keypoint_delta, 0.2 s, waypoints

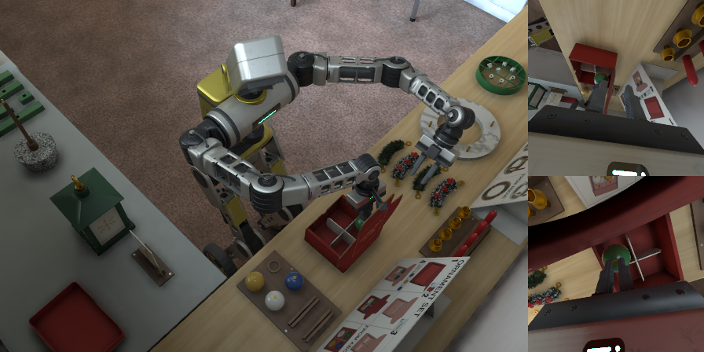R 298 1308 704, 12 98 -17, -82 0 -57, 10. L 455 1231 794, -41 82 -40, 71 0 -71, 30. Base. Camera 2299, -1 84 54, 100 1 0

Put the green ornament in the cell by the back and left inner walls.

R500513499496500497504500503 L500500500 B500500500
